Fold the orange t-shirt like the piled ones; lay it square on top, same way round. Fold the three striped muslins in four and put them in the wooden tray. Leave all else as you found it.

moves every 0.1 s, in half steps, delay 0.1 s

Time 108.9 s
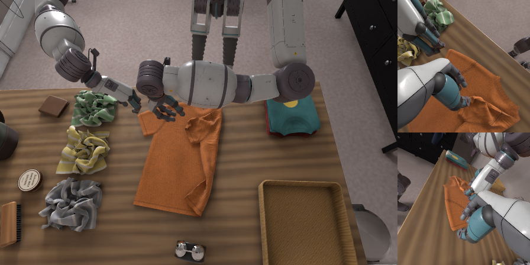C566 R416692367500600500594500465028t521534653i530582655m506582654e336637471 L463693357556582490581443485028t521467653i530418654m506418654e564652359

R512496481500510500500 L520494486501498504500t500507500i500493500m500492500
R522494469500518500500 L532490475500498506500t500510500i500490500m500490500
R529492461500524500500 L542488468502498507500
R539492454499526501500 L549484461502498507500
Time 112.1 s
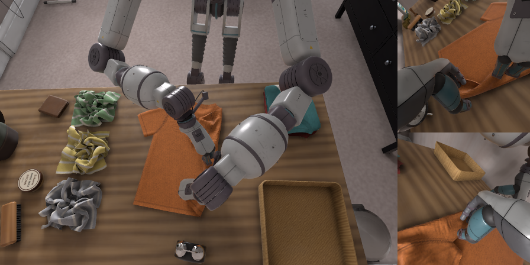C566 R493707321500600501550501413028t521534653i530582655m506582654e391675414 L490704281535594498593465491050t521477653i530407654m506407654e572644357

R500508500
hold
Ri500501500
hold
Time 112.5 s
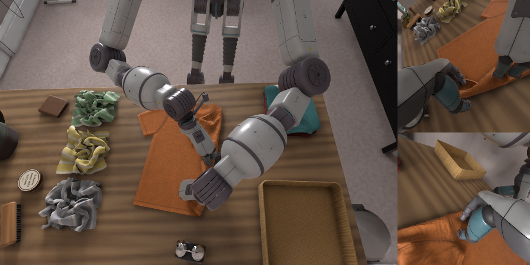C566 R493709321500600500550500413028t521534653i530582655m506582654e391676414 L490706281534594497594466491050t521477653i530407654m506407654e572646357

L499500496
L497500494
L494500489
L491500486
L488498480
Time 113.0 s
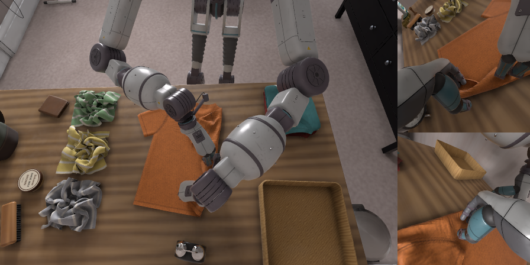C566 R493709321500600500550500413028t521534653i530582655m506582654e391676414 L490706280534594498594466491050t521477653i530407654m506407654e571645357

Ri501501500m500501501 L487498479
L488498478
L490498479
Ri500501500 L493498482497500500500
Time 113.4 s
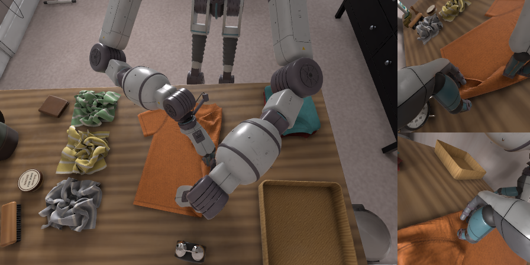C566 R493709321500600500550500413028t521534653i530582655m506582655e391676414 L487706276534594498594466491050t521477653i530407654m506407654e565644356

L494500486
L494500492
hold
hold
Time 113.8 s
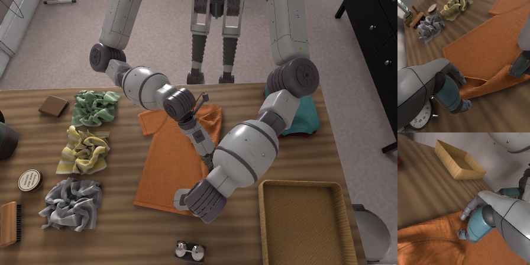C566 R493709321500600500550500413028t521534653i530582654m506582655e391676414 L486706273534594497594466492050t521477653i530407654m506407654e562642355

hold
Ri499501500 L501502496
L498502490
L496500485
L493500482
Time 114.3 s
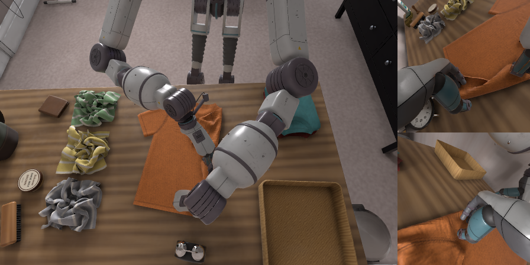C566 R493709321500600500550500413028t521534653i529583654m506582655e391676414 L486706272534594497594466492050t521477653i530407654m506407654e561642355

L494500477
L491500475
L493498473
L491498475
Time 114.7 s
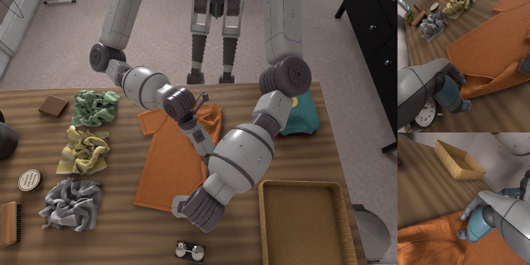C566 R493709321500600500550500413028t521534653i529583654m506582655e391676414 L484706267534594497594466492050t521477653i530407654m506407654e555640353

Ri501500501 L493492479
Rm501501500 L493482485
L494478492
Rm500501500 L497476494
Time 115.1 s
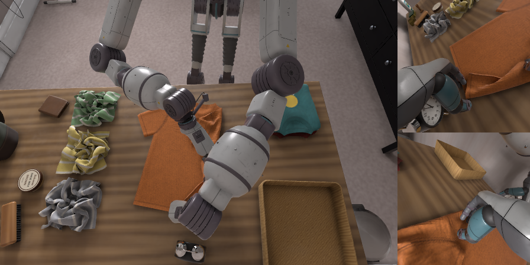C566 R493709321500600500550500413028t521534653i530582655m506582654e391676414 L483704264534594497594466492050t521477653i530407654m506407654e549636352

L497478497
L497478497
Ri500500499 L499484499
L499488499
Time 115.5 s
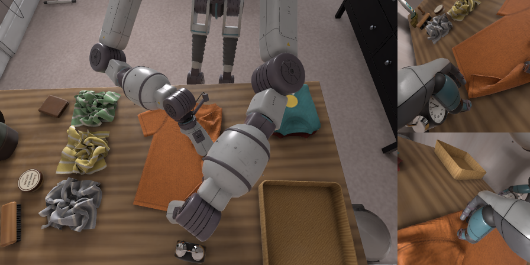C566 R493709321500600500550500413028t521534653i530582655m506583654e391676414 L482699263534594497594466492050t521477653i530407654m506407654e548634352

L499494499
hold
hold
hold
R500490500e496490496 L496498501501500501500t500495500i500503500m500503500
